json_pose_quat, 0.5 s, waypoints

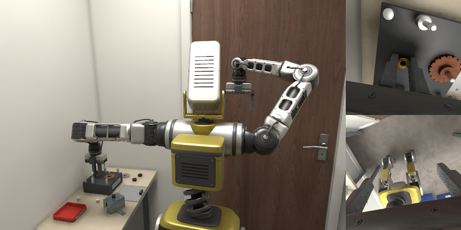R 322 -113 465, 0 0 -100, 0 -100 0, 110. L 227 632 80, 0 0 -100, 5 -100 0, 19. Base. Camera -868 -159 707, 93 29 -23, 29 -96 -2
{"right": {"position": [0.322, -0.113, 0.465], "rotation": [0.001, -1.000, 0.000, 0.000], "gripper": 0.110}, "left": {"position": [0.227, 0.632, 0.080], "rotation": [0.000, -1.000, -0.025, -0.001], "gripper": 0.019}, "base": [0.000, 0.000, 0.000]}

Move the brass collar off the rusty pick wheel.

{"left": {"position": [0.227, 0.632, 0.074], "gripper": 0.032}}
